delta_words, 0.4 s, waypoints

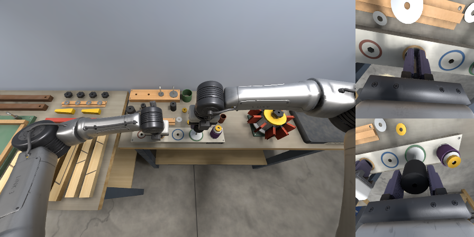R 86 451 230, 0 100 9, 100 0 0, 48. L -84 545 232, 0 98 17, 100 0 0, 8. Base. Head 0 61. Camera 1451, 0 87 49, 100 0 0

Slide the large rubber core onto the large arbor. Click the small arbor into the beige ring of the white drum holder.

R down 1 tipaway 0 close 4 L up 3 tipaway 0 open 12 B500500500
